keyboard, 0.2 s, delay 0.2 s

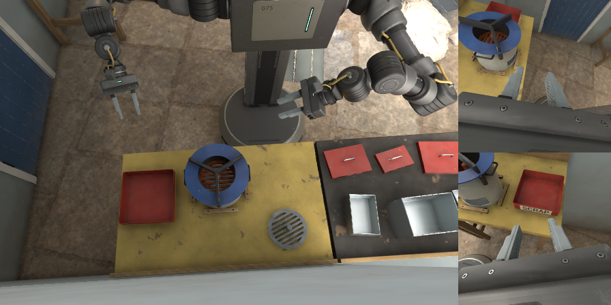R -360 854 464, 18 64 -74, -90 -19 -38, 46. L 138 788 437, -83 56 -1, -3 -2 100, 38. Base. Camera 1065, -3 94 35, 100 3 0

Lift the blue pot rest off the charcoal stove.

R> d11 f3 s41 i1 e5 l2 L> a32 f11 s27 i1 q7 l1
